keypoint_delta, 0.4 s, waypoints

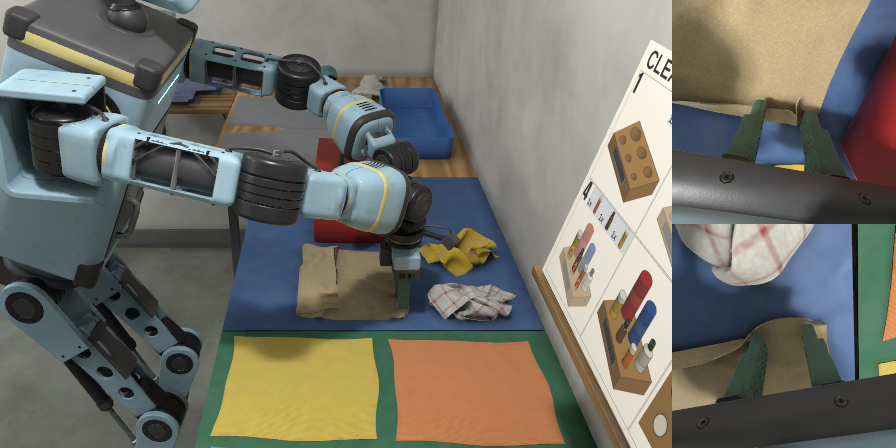R 126 742 1053, 1 100 -1, 2 -1 -100, 33. L 115 742 1223, -1 100 0, 1 0 100, 34. Base. Camera 769, 0 48 87, 100 0 0

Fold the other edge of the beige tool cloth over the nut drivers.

R499514498500499501500499501 L500512498 B500500500
